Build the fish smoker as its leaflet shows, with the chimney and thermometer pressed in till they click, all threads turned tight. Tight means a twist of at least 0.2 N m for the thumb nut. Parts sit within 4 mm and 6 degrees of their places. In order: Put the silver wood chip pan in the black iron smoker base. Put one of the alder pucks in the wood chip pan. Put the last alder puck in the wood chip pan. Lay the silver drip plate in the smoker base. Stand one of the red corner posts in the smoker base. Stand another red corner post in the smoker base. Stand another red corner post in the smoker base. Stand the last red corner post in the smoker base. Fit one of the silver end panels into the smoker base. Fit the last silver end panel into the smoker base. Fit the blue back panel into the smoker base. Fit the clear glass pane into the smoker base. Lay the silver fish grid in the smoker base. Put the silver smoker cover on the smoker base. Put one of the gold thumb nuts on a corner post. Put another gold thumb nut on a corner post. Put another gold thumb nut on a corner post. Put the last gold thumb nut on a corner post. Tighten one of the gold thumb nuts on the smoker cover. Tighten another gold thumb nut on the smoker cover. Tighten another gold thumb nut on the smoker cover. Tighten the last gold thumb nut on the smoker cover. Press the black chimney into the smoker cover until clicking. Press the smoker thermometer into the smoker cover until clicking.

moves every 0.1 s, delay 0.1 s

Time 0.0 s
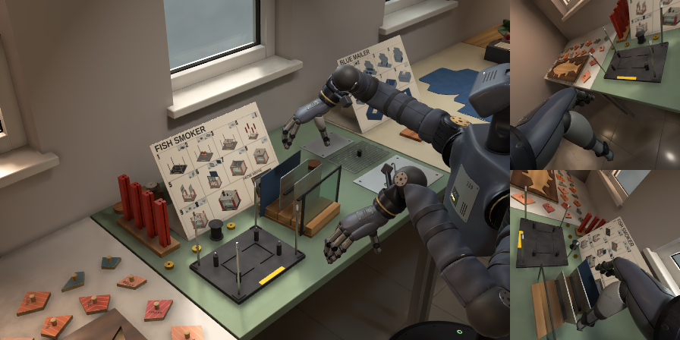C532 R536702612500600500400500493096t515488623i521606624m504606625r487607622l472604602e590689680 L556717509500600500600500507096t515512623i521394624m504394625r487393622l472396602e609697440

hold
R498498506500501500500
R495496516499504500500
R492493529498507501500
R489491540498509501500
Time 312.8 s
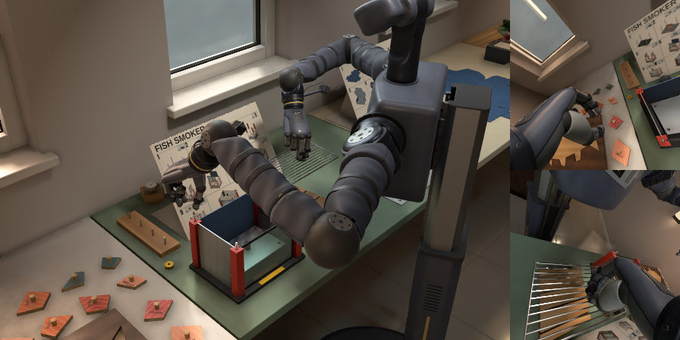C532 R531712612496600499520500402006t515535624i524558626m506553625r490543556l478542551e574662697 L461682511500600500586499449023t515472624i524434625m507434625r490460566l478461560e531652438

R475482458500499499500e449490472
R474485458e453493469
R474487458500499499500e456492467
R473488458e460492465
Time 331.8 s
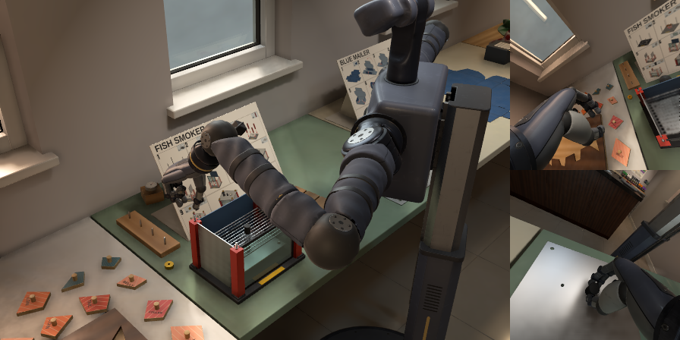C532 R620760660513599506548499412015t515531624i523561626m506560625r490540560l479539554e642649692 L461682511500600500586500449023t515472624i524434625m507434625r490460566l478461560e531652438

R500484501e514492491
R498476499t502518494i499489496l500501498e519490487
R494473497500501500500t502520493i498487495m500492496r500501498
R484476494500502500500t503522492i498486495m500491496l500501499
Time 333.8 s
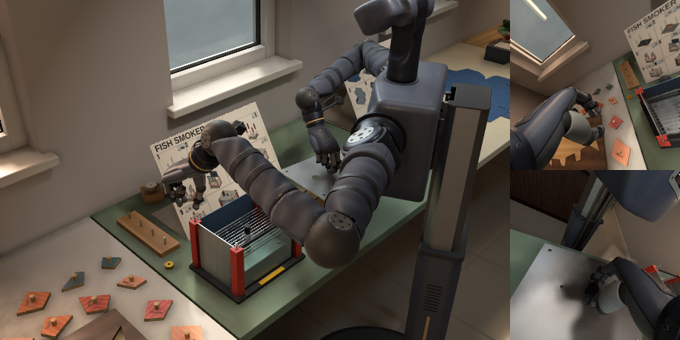C532 R554729622508600502539498408014t515531624i524561626m507560625r490543556l478541551e588667701 L461682511500600500586499449023t515472624i524434625m507434625r490460566l478461560e531652438

R477471463499497500500e449495484
R478471462499496500500e450495481
R478471462499496500500e451490478
R478472461499497500500
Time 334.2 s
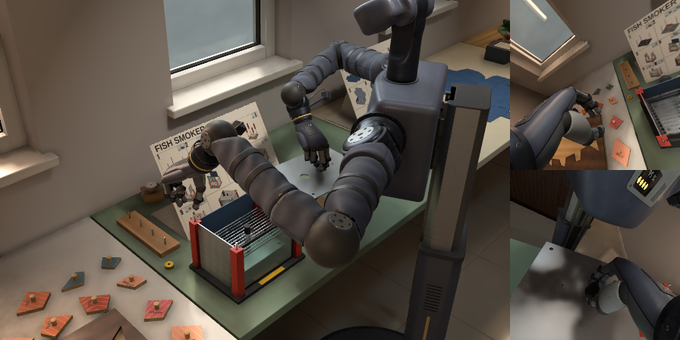C532 R544717606508600501544497410014t515531624i524561625m506559624r490543556l478541551e565665694 L461682511500600500586499449023t515472624i524434625m507434625r490460566l478461560e531652438

R478474460500497500500
R477478459501497499500
R475482458501498499500t503522492i497485494m500493497e458491461
R472489458501498499500e462491459
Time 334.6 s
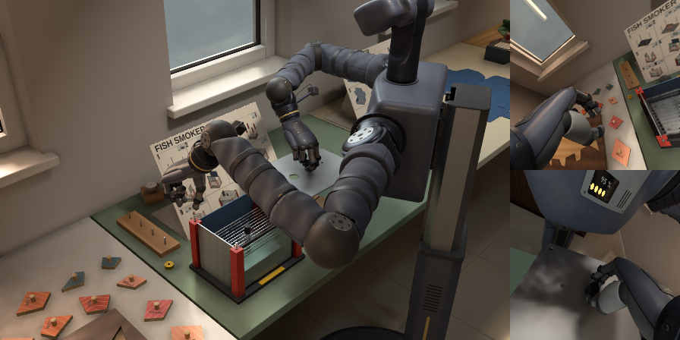C532 R534706589510600502549497413014t515531624i524561625m506559624r490543556l478541551e545661680 L461682511500600500586499449023t515472624i524434625m507434625r490460566l478461560e531652438

R471497460501499499500e467494458
R472503464502500499500
R475507470502501500500
R480508477502502500500
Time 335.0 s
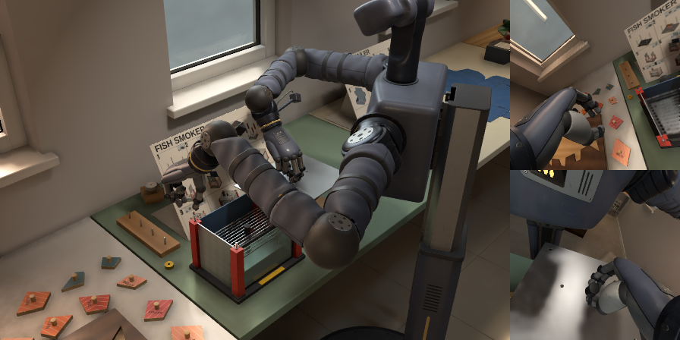C532 R522705571512599505550498413014t515531624i524561625m506559624r490543556l478541551e530659661 L461682511500600500586499449023t515472624i524434625m507434625r490460566l478461560e531652438

R486506484
R492503492
R497501498500500500500
hold
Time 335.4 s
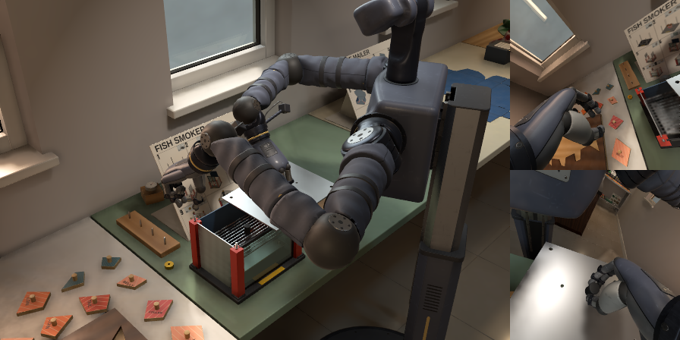C532 R515708563513599507549500413014t515531624i524561625m506559624r490543556l478541551e525661652 L461682511500600500586499449023t515472624i524434625m507434625r490460566l478461560e531652438

R501498500
hold
hold
Rt503522492i497484494m500494498
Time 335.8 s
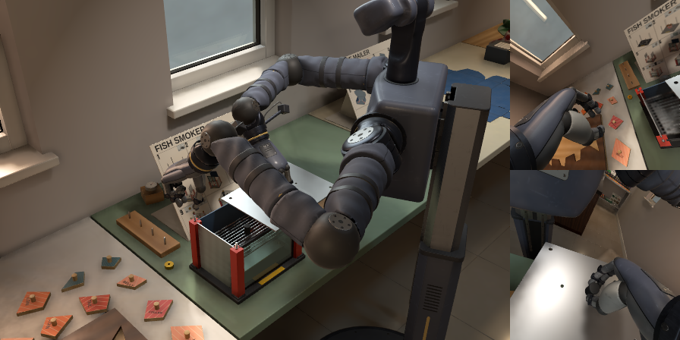C532 R515708563513599507549500413014t515531624i524561625m506559624r490543556l478541551e525661652 L461682511500600500586499449023t515472624i524434625m507434625r490460566l478461560e531652438

hold
hold
R492498497
R483498493500501500500
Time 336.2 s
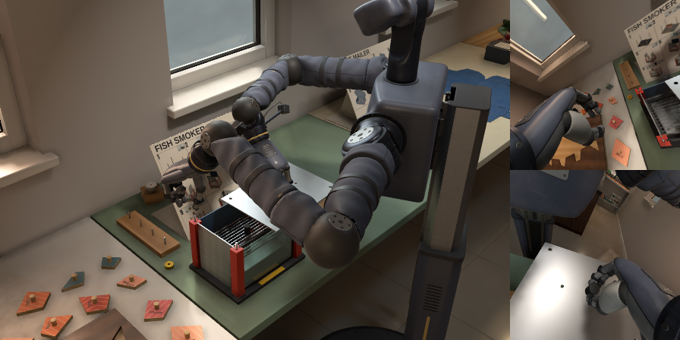C532 R515708563513599507549500413014t514531624i524561625m506560625r490543556l478541551e525661652 L461682511500600500586499449023t515472624i524434625m507434625r490460566l478461560e531652438

R475498489499501500500e493498482
R470498487499501500500e492497478
R469498486
R471498487499501500500
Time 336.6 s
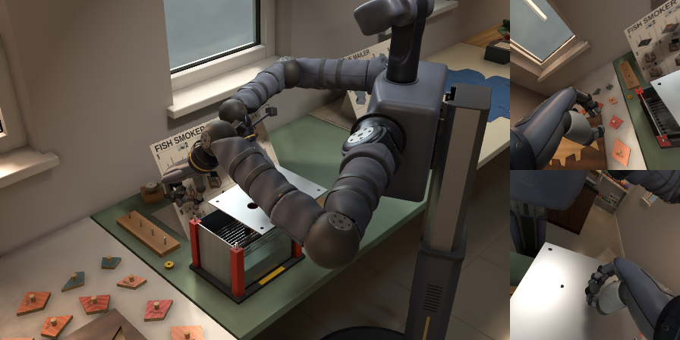C532 R505708559513599506548499412014t514531624i524561625m506560625r490543556l478541551e522661645 L461682511500600500586499449023t515472624i524434625m507434625r490460566l478461560e531652438

R476499490
R482501493
R488505495
R493508497
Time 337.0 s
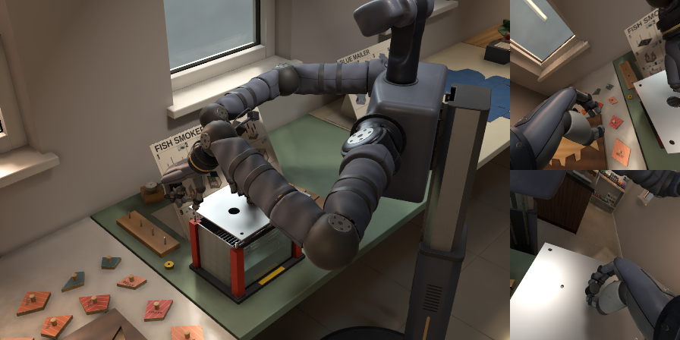C532 R494709554514599505547498412014t514531624i524561625m506560625r490543556l478541551e520662635 L461682511500600500586499449023t515472624i524434625m507434625r490460566l478461560e531652438

R498505499500501500500
R500500500
hold
hold
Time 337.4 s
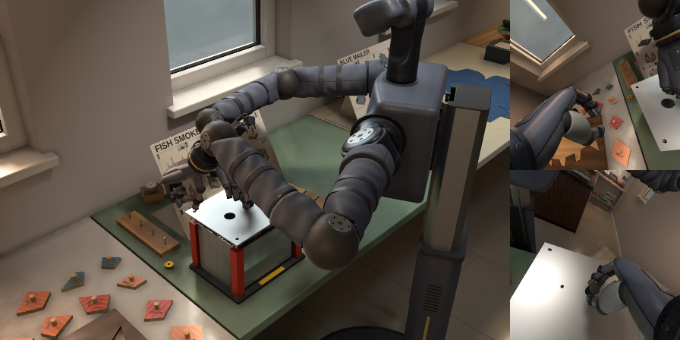C532 R492711553514599505546498411014t514531624i524561625m506560625r490543556l478541551e520663633 L461682511500600500586499449023t515472624i524434625m507434625r490460566l478461560e531652438

hold
hold
hold
R500499500
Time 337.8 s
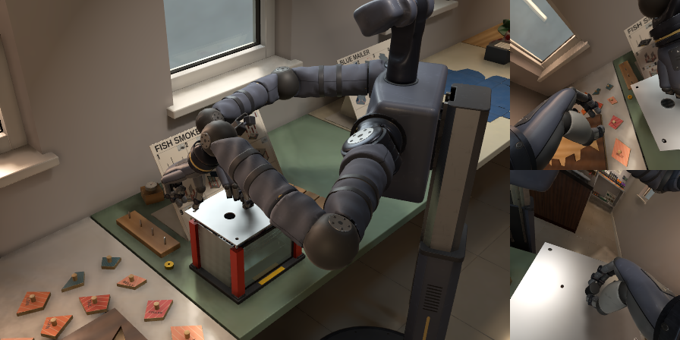C532 R492711553513599505546498411014t514531624i524561625m506560625r490543556l478541551e520663633 L461682511500600500586499449023t515472624i524434625m507434625r490460566l478461560e531652438

R501501500499500501500
R501502500498501501500
R501502501
R501502501499501501500
